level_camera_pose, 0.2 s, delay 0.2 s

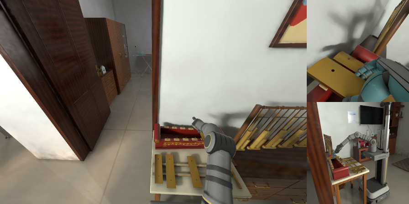R 416 686 586, 1 93 37, 100 0 -3, 46, tips 12 9 105, 18 68 106, 3 68 106. Base. Camera 817, 0 55 84, 100 0 0
R604671396501593537600500497046t500500500i500500500m500500500 B500500500

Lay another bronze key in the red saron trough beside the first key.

R604675396502593536600500496031t504537489i499475494m501486497
